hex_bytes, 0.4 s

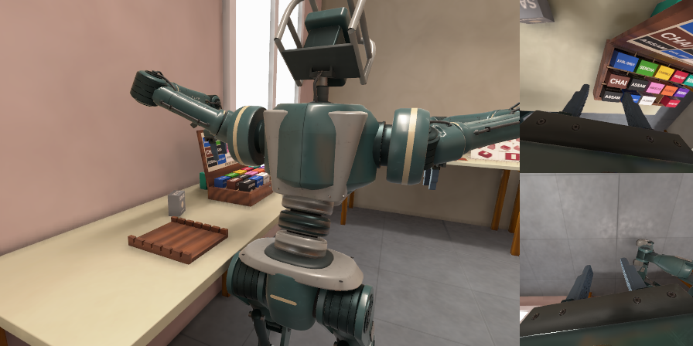R 613 254 998, 1 100 0, -22 0 -98, 51. L -159 187 1172, 14 97 21, 36 -24 90, 60. Base. Camera 405, 0 22 98, 100 -2 0

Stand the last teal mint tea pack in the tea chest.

80080080080080080089893C6267AB7177FBBA1745800800800
